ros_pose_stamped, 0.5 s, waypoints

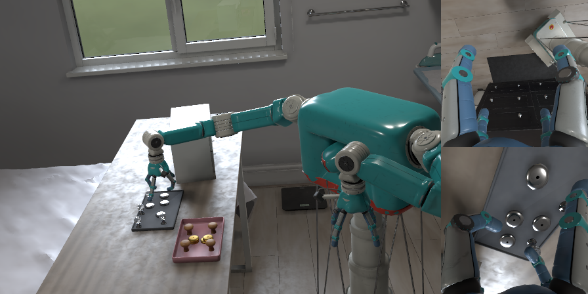R 487 -630 75, 0 1 -100, 52 -85 -1, 47, tips 0 -30 111, 91 0 113, 0 30 111, -96 0 109. L 375 253 249, -1 2 -100, 0 -100 -2, 126, tips 0 73 123, 73 0 123, 0 -73 123, -73 0 123. Base. Camera 1284 1073 1065, -49 -77 -41, -81 58 -11
right_pose: {position: {x: 0.4874, y: -0.6303, z: 0.0749}, orientation: {x: -0.963, y: -0.270, z: 0.001, w: 0.004}}
right_gripper: {position: 0.0469}
right_thumb: {thumb_x: 0.0000, thumb_y: -0.0302, thumb_z: 0.1114}
right_index: {index_x: 0.0914, index_y: 0.0000, index_z: 0.1127}
right_middle: {middle_x: 0.0000, middle_y: 0.0300, middle_z: 0.1113}
right_ring: {ring_x: -0.0960, ring_y: 0.0000, ring_z: 0.1087}
left_pose: {position: {x: 0.3755, y: 0.2528, z: 0.2486}, orientation: {x: -1.000, y: 0.001, z: 0.003, w: 0.010}}
left_gripper: {position: 0.1261}
left_thumb: {thumb_x: 0.0000, thumb_y: 0.0727, thumb_z: 0.1231}
left_index: {index_x: 0.0728, index_y: 0.0000, index_z: 0.1231}
left_middle: {middle_x: 0.0000, middle_y: -0.0728, middle_z: 0.1231}
left_ring: {ring_x: -0.0728, ring_y: 0.0000, ring_z: 0.1231}
base: {forward: 0.0000, left: 0.0000, turn_left: 0.000}

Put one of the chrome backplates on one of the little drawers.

right_pose: {position: {x: 0.4868, y: -0.6338, z: 0.0034}, orientation: {x: -0.963, y: -0.271, z: 0.004, w: 0.004}}
right_gripper: {position: 0.0470}
right_thumb: {thumb_x: 0.0000, thumb_y: -0.0301, thumb_z: 0.1117}
right_index: {index_x: 0.0955, index_y: 0.0000, index_z: 0.1093}
right_middle: {middle_x: 0.0000, middle_y: 0.0301, middle_z: 0.1113}
right_ring: {ring_x: -0.0962, ring_y: 0.0000, ring_z: 0.1085}
left_pose: {position: {x: 0.3751, y: 0.2526, z: 0.2487}, orientation: {x: -1.000, y: 0.001, z: 0.002, w: 0.010}}
base: {forward: 0.0000, left: -0.0002, turn_left: 0.000}
